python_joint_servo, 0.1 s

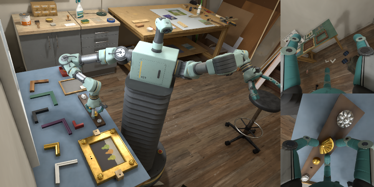R joints 48 73 -72 142 -148 103 -101, 282 -315 22, 0 0 -100, 73 -68 0, 48, tips 0 -32 132, 27 16 132, -27 16 132. L joints 129 18 59 136 64 128 108, 199 620 441, 61 64 -47, 72 -70 -3, 142, tips 0 82 147, 71 -41 147, -71 -41 147. Torso joints 436. Base. Camera 1240 133 1053, -78 -13 -62, -25 96 12
right.servo_j([0.831, 1.269, -1.258, 2.474, -2.582, 1.797, -1.766])
right.gripper.move(0.048)
right.move_thumb(0.000, -0.032, 0.132)
right.move_index(0.027, 0.016, 0.132)
right.move_middle(-0.027, 0.016, 0.132)
left.servo_j([2.252, 0.319, 1.030, 2.376, 1.116, 2.226, 1.884])
left.gripper.move(0.142)
left.move_thumb(0.000, 0.082, 0.147)
left.move_index(0.071, -0.041, 0.147)
left.move_middle(-0.071, -0.041, 0.147)
torso.move(0.436)
base.move(0.000, 0.000, 0.000)

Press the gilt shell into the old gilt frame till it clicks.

right.servo_j([0.826, 1.266, -1.261, 2.470, -2.588, 1.792, -1.764])
